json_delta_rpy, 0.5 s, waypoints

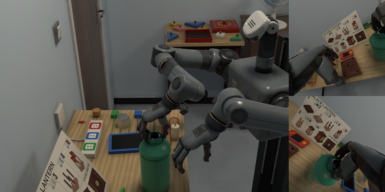R 528 69 1021, 0 0 -100, 95 -32 0, 50, tips 12 11 123, 26 77 125, 6 78 125, -15 69 121. L 488 311 1088, -1 1 -100, -100 8 1, 70, tips 17 -4 123, 28 -90 125, 6 -90 125, -16 -90 121. Camera 863 1085 1818, -25 -83 -51, -95 31 -4

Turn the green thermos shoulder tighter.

{"right": {"position": {"x": -0.2, "y": -1.0, "z": 0.3}, "rotation": {"roll": 0.5, "pitch": 0.3, "yaw": 57.2}, "grip": 0.69, "thumb": {"thumb_x": 4.2, "thumb_y": -6.4, "thumb_z": 1.1}, "index": {"index_x": 1.1, "index_y": 11.3, "index_z": 0.0}, "middle": {"middle_x": 0.0, "middle_y": 10.0, "middle_z": 0.0}, "ring": {"ring_x": -2.2, "ring_y": 18.8, "ring_z": 0.0}}, "left": {"position": {"x": 0.1, "y": -0.8, "z": -0.1}, "rotation": {"roll": 0.1, "pitch": 0.0, "yaw": 0.0}, "thumb": {"thumb_x": -0.1, "thumb_y": 0.1, "thumb_z": 0.3}, "index": {"index_x": -0.3, "index_y": -0.3, "index_z": -0.1}, "middle": {"middle_x": 0.0, "middle_y": -0.4, "middle_z": -0.1}, "ring": {"ring_x": 0.3, "ring_y": -0.2, "ring_z": 0.0}}}
